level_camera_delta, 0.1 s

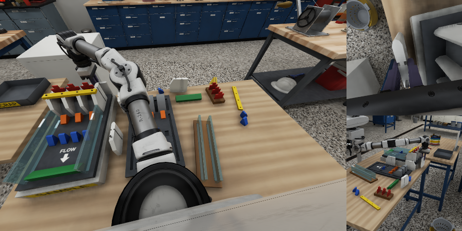R -427 404 539, 0 100 0, 19 0 -98, 16. Base. Head -10 52. Camera 508, 0 78 62, 100 0 0

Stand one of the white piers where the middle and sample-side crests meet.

R500495500500500500484
